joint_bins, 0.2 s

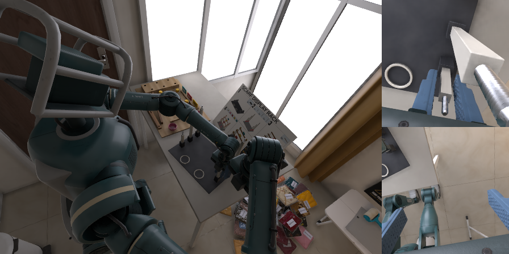R joints 107 66 -83 114 106 -109 50, 379 -300 328, -1 -2 -100, 1 -100 2, 110. L joints 83 -16 -103 49 -88 78 -102, 480 -131 79, -1 0 -100, 23 -97 -1, 23. Torso joints 398. Base. Camera 103 -415 869, 37 56 -74, 88 -48 8

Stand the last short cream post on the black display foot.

128 128 128 128 128 128 128 255 128 128 128 128 128 128 128 60 128 128 128 128
